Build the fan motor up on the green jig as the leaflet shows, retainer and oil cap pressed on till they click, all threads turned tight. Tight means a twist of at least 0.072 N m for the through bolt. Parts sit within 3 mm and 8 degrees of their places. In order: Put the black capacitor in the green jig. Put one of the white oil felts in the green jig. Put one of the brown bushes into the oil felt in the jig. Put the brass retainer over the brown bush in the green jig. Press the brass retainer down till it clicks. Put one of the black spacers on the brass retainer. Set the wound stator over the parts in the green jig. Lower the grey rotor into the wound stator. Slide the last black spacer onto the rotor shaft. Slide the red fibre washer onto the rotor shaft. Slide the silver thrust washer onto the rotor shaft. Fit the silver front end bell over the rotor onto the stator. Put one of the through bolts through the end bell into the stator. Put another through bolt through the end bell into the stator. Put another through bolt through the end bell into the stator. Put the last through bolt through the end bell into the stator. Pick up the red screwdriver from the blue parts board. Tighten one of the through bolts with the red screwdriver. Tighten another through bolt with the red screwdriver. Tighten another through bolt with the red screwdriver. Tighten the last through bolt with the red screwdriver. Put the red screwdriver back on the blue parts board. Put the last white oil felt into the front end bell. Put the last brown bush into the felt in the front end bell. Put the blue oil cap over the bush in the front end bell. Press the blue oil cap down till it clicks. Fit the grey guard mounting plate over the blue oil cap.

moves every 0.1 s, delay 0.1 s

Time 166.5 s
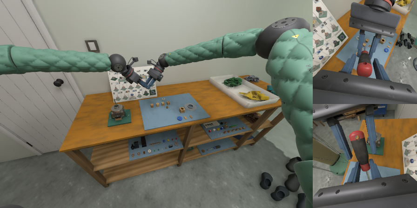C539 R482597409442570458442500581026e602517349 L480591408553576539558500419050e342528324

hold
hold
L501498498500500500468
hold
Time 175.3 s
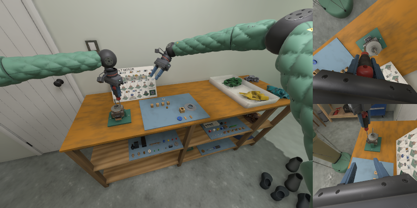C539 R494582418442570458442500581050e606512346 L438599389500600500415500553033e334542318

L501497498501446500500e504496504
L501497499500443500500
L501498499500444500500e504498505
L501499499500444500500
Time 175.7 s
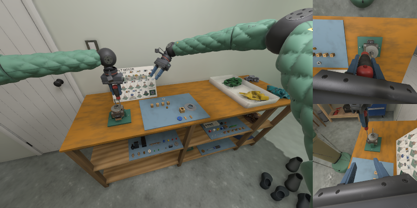C539 R494582418442570458442500581050e606512346 L438598389500600500401500486033e334540318

L502498499500443500500e504498505
L502498499500443500500
L501497499501443500500e504496504
L501498499501444500500
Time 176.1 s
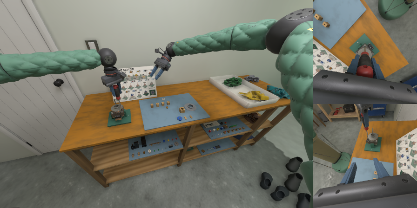C539 R494582418442570458442500581050e606512346 L438598389500600500442500418033e334539318

L501498499500442500500e503497504
L501498499500443500500
L500498499500443500500e504495504
L500498499500443500500
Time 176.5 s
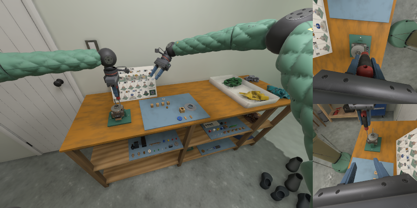C539 R494582418442570458442500581050e606512346 L438598390500600500519500402033e334537317

L501498499500442499500e504497504
L501498498500443499500
L501498498500443500500e503498504
L500498499500444500500
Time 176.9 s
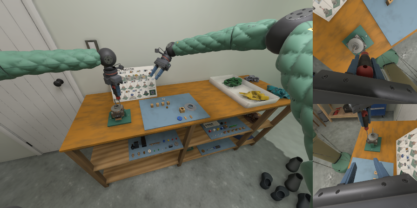C539 R494582418442570458442500581050e606512346 L438598390500600500585500447033e334535317

L501498499500442500500e505495505
L501498498500444500500
L501498498500444500500e506494505
L501498498500442500500
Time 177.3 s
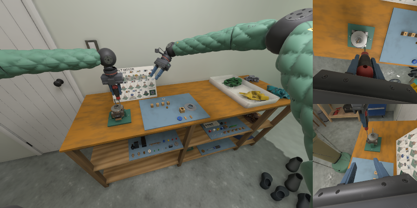C539 R494582418442570458442500581050e606512346 L438598389500600500597500525033e335533317

L501498499501444500500
L501502498501463500500
L501505498500488500500
L501504499500518500500e504502506
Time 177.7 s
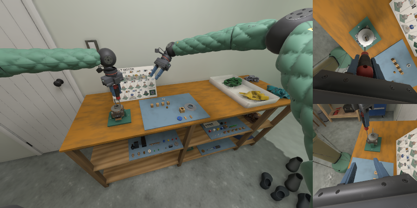C539 R494582418442570458442500581050e606512346 L438598389500600501557500582033e335532316

L501501499500542500500e505503507
L501501499500555500500
L501501499500557500500e503507506
L501501499500558500500
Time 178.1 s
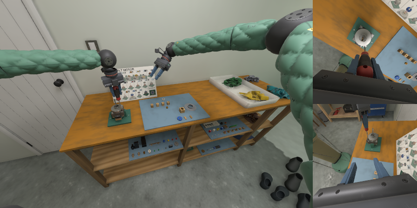C539 R494582418442570458442500581050e606512346 L438599389500600500587500549033e335533317

L501501499500557500500
L501501499500557500500e504507507
L501501499500559500500
L502501499501559500500e504504506
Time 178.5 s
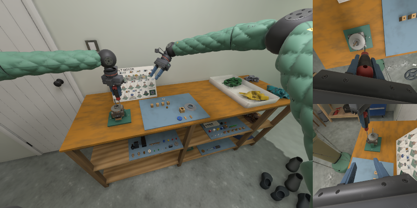C539 R494582418442570458442500581050e606512346 L438599390500600500596500471033e334535317

L502501499501558500500
L502501499501558500500
L501501499500559500500e503507506
L501501499500559500500
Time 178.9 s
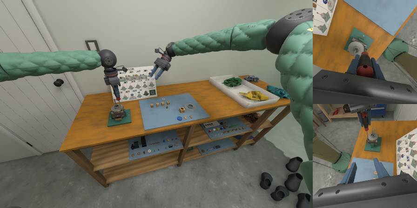C539 R494582419442570458442500581050e606512346 L438599390500600500545500411033e334537318

L502501499501557500500
L502501499501559500500e504506506
L502501499501559500500
L502501499501558500500e503505505
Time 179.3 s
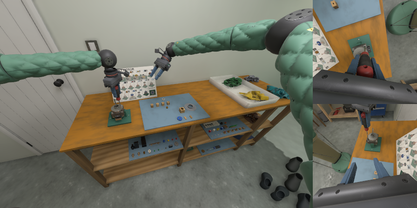C539 R494582418442570458442500581050e606512346 L438599390500600500464500407033e334538318

L501501499501559500500
L501501499500558499500e503506505
L501501499500558499500
L502501498501558500500e503506505
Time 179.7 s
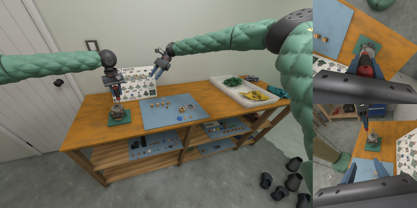C539 R494582419442570458442500581050e606512346 L438599390500600500408500462033e334540318

L502501498501559500500
L502501499500557500500e502507505
L501501499500540499500
L501501499500519499500
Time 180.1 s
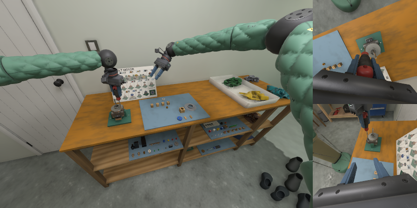C539 R494582418442570458442500581050e606512346 L438599390499600500408499540033e334541318

hold
hold
L502497498
L502493498501497500500
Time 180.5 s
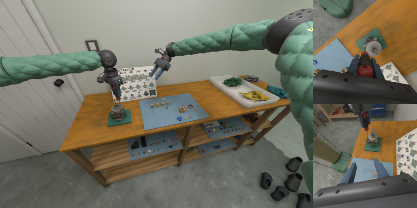C539 R494582418442570458442500581050e606513346 L438599390500600500416500554033e334542318

L502493499500478500500e503497504
L501495499500457500500e504495504
L501497499500445500500e505495505
L501498498500443500500
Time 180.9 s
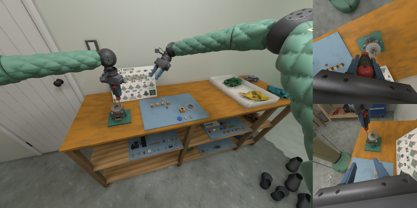C539 R494582418442570458442500581050e606512345 L438598389500600500404500527033e334540317

L502497499500443500500
L501498499500444500500e504499505
L501498499501443500500
L501498499501442500500e504495504
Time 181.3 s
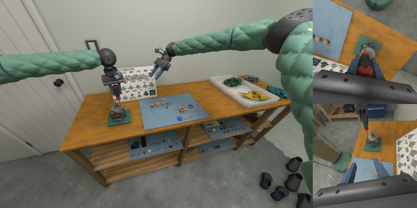C539 R494582418442570458442500581050e606512346 L438598389500600500414500449033e334539318

L501498499500442500500
L501498499500443500500e505495505
L501498499500443500500
L501498499500442500500
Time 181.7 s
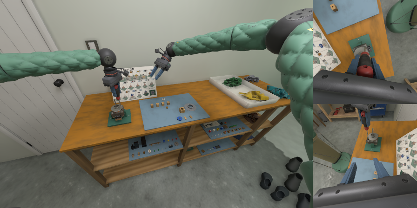C539 R494582418442570458442500581050e606512346 L438598390500600500478500402033e334537317

L501498499500442500500e504498505
L500499498500443500500
L501497498500443500500e504495504
L501498498500443499500
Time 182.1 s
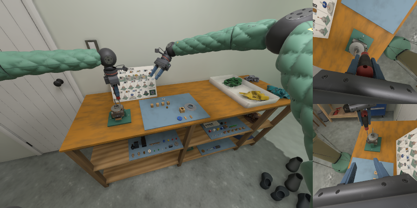C539 R494582418442570458442500581050e606512346 L438598390500600500556501417033e335535317

L501497499500442499500e504496504
L500499499500442500500
L501498499500444500500e505496505
L501499498500444500500
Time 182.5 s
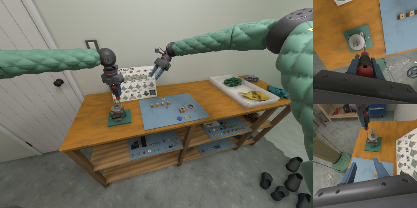C539 R494582418442570458442500581050e606512346 L438598390500600500599500486033e335534317

L501497498500442500500e504496504
L501497498500443500500
L501498498501446500500e505496505
L501503498501464500500
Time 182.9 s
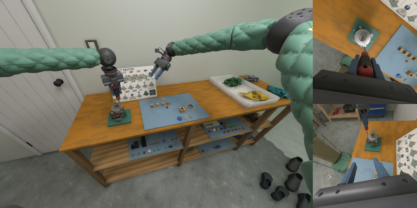C539 R494582418442570458442500581050e606512346 L438597389500600500578500562033e335532316

L501505499500488500500
L501504499500517500500
L501501499500541500500e503506506
L501501499500555500500
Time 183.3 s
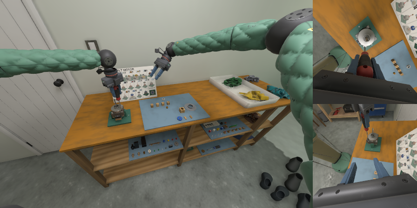C539 R494582418442570458442500581050e606512346 L438599389500600500563500578033e335532316

L501501499500557500500e503506506
L501501499500558500500
L501501499500559500500e503506506
L501501499500557500500
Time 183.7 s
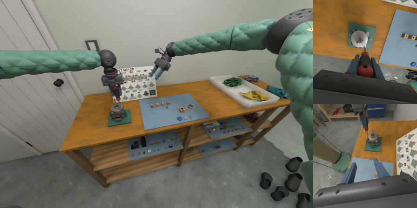C539 R494582418442570458442500581050e606512346 L438599390500600500599500510033e335534317

L501501499500558500500e503506506
L501501499501558500500
L501501499501558500500e504506506
L502501499501558501500
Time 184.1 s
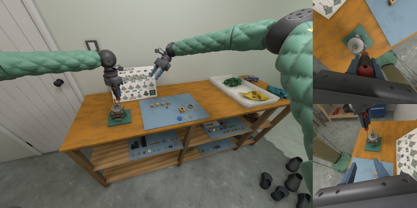C539 R494582418442570458442500581050e606512346 L438599390500600500576500435033e334536317

L502501499501558501500e504506507
L502501499501559500500
L501501499500557500500e502507505
L501501499501558500500
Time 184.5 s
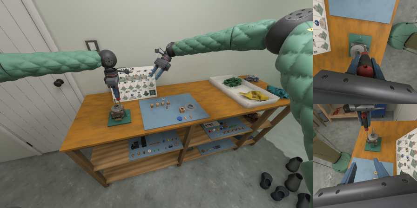C539 R494582419442570458442500581050e606513346 L438600390500600500504500400033e334537318

L501501499501559500500e503506505
L502501499501559500500
L502501499501558500500e504505506
L502501499500557500500
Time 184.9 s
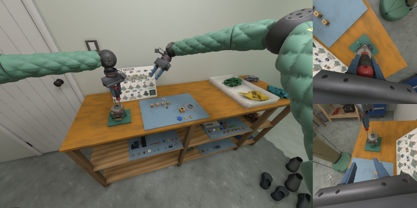C539 R494582418442570458442500581050e606512346 L438599390500600500430500429033e334539318

L501501499500559500500e503505505
L501501499500559500500
L501501498501558499500e503505504
L501501498501556500500
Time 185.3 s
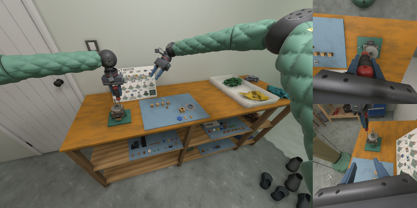C539 R494582418442570458442500581050e606512346 L438599390499600500400499502033e334540318

L501500498501540500500
L502500499500518500500
hold
hold
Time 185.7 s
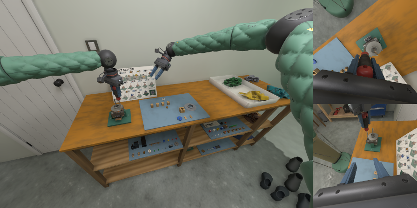C539 R494582418442570458442500581050e606512346 L438599389500600500416500554033e334541318

L501497499
L501494499500497500500
L501493499501478500500e504496504
L502495498501457500500e504495504
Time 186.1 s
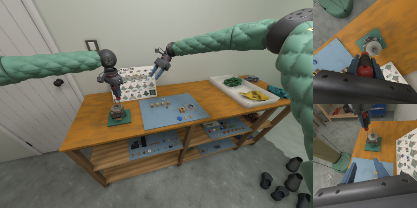C539 R494582418442570458442500581050e606512346 L438599389500600500415500553033e334541318

L502497498500446500500e504498505
L502497499500443499500
L501498499500442500500e504498505
L500499499500443500500
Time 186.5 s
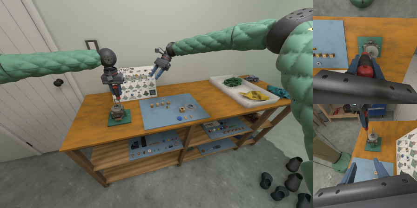C539 R494582418442570458442500581050e606512346 L438598389500600500401500486033e334539318

L501498499500443500500e505495505
L501498499500442500500
L501497499500443500500
L501498499500442500500e504498505
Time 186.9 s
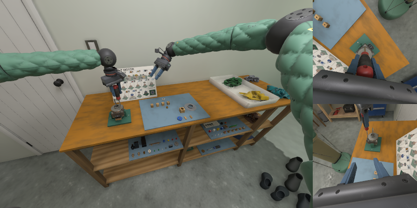C539 R494582418442570458442500581050e606512346 L438598389500600500441500419033e334537317

L501498499500443500500
L501498499500442500500e505495505
L500499498500443500500
L501498498500443500500e504496504
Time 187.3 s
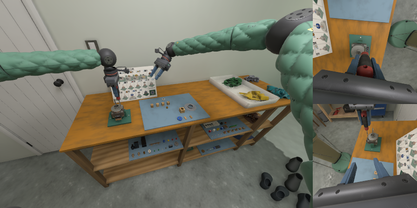C539 R494582418442570458442500581050e606512346 L438598390500600500520500402033e334536317

L501498498500443500500
L501497499500443500500e505496505
L501498499500443500500
L501498498500444500500e503498504
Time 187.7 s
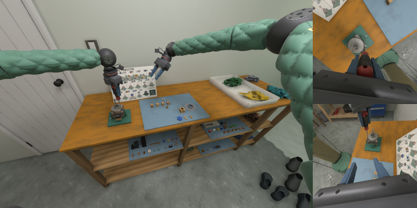C539 R494582418442570458442500581050e606512346 L438598389500600500585500447033e335534317

L500499498500444500500
L500498498501443500500e505494504
L501498499501442500500
L502497499500442500500
